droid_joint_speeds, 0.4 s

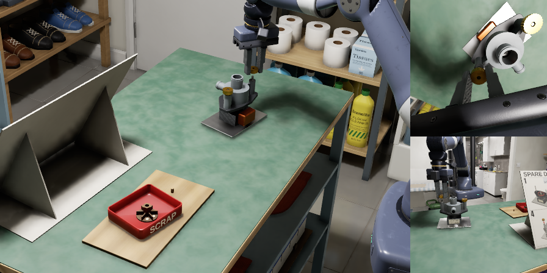R joints 32 55 45 0 80 -165, 575 -324 145, 0 0 -100, 74 68 0, 25. Torso joints 527. Camera 159 1270 969, 27 -80 -54, -94 -34 3

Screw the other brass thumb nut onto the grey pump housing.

[0.00, 0.04, 0.05, 0.00, -0.09, 0.00, 0.99, 0.000]
